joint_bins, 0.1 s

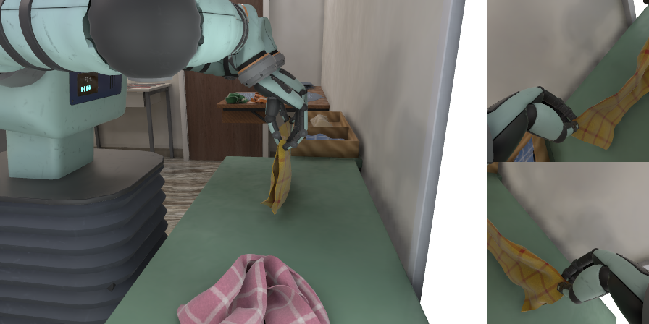R joints 86 46 -68 120 93 -110 123, 459 -49 143, -9 -1 -100, 99 6 -9, 0, tips 14 37 102, 18 47 104, 4 46 104. L joints 60 62 -41 128 92 -112 102, 462 179 144, -9 0 -100, -99 7 9, 0, tips 14 -36 102, 17 -47 104, 3 -46 104. Torso joints 223. Base. Camera 489 -668 297, -15 95 -29, 99 15 -1

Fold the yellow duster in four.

133 129 128 130 136 126 131 0 128 128 128 128 128 128 128 128 128 132 131 128 130 137 126 132 0 128 128 128 128 128 128 128 128 128 128 128 128 128
